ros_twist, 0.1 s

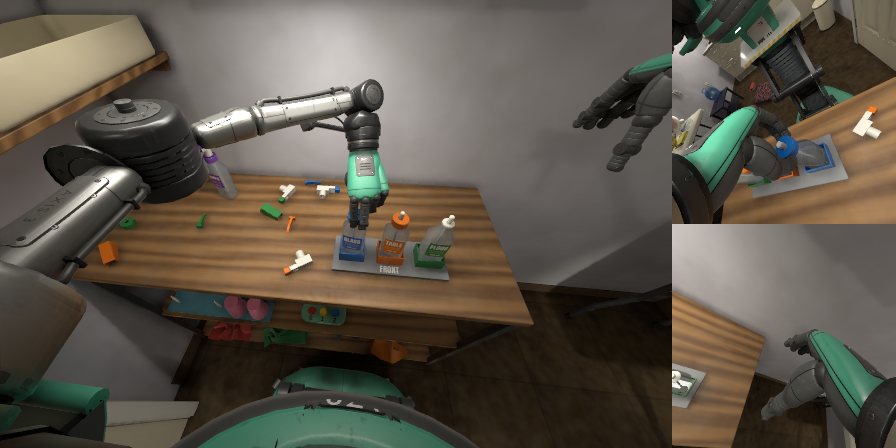R 478 -352 355, 0 0 -100, 98 -18 0, 96, tips 15 -12 123, 21 106 124, 4 106 125, -13 107 122, -28 104 102. L 451 4 172, -1 -1 -100, 98 18 -1, 29, tips 16 -25 124, 23 -69 125, 6 -69 125, -10 -43 56, -22 -41 51. Base. Camera 127 8 545, 62 8 -78, 11 -99 -1

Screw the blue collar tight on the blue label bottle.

right_twist: {linear: {x: 0.000, y: 0.000, z: 0.000}, angular: {x: 0.00, y: 0.00, z: 0.00}}
right_gripper: {position: 0.096}
right_thumb: {thumb_x: 0.000, thumb_y: 0.000, thumb_z: 0.000}
right_index: {index_x: 0.000, index_y: 0.000, index_z: 0.000}
right_middle: {middle_x: 0.000, middle_y: 0.000, middle_z: 0.000}
right_ring: {ring_x: 0.000, ring_y: 0.000, ring_z: 0.000}
right_little: {little_x: 0.000, little_y: 0.000, little_z: 0.000}
left_twist: {linear: {x: 0.005, y: -0.001, z: 0.002}, angular: {x: 0.00, y: 0.00, z: 0.00}}
left_gripper: {position: 0.014}
left_thumb: {thumb_x: -0.019, thumb_y: -0.004, thumb_z: -0.002}
left_index: {index_x: 0.000, index_y: 0.000, index_z: 0.000}
left_middle: {middle_x: 0.000, middle_y: 0.000, middle_z: 0.000}
left_ring: {ring_x: 0.000, ring_y: 0.000, ring_z: 0.000}
left_little: {little_x: 0.000, little_y: 0.000, little_z: 0.000}
cmd_vel: {linear: {x: 0.000, y: 0.000}, angular: {z: 0.00}}
